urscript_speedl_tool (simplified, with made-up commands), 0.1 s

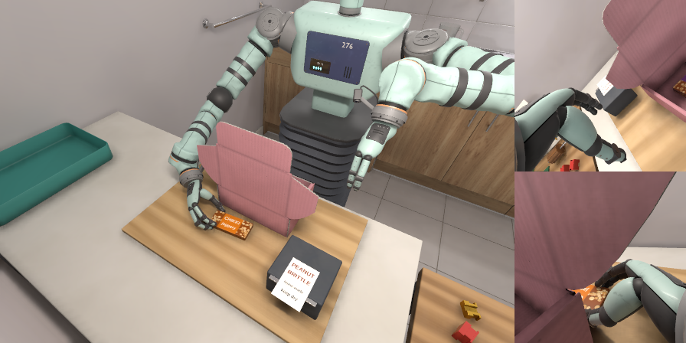R -98 573 454, 74 57 -35, -36 -10 -93, 42, tips 13 12 104, 18 65 105, 4 69 105. L 225 390 432, 0 100 0, 53 0 85, 69, tips 13 1 105, 18 -80 105, 4 -80 105. Base. Camera 600, 1 67 74, 100 -2 0

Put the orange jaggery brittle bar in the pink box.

right: speedl(in_tool([-0.081, -0.016, -0.120, 0.00, 0.00, 0.00]), a=5)
right: rq_move(169)
right: set_thumb([0.000, 0.000, 0.000])
right: set_index([0.000, 0.000, 0.000])
right: set_middle([0.000, 0.000, 0.000])
left: speedl(in_tool([0.000, 0.000, 0.000, 0.00, 0.00, 0.00]), a=5)
left: rq_move(37)
left: set_thumb([0.000, 0.000, 0.000])
left: set_index([0.000, 0.000, 0.000])
left: set_middle([0.000, 0.000, 0.000])
set_base([0.000, 0.000, 0.00])
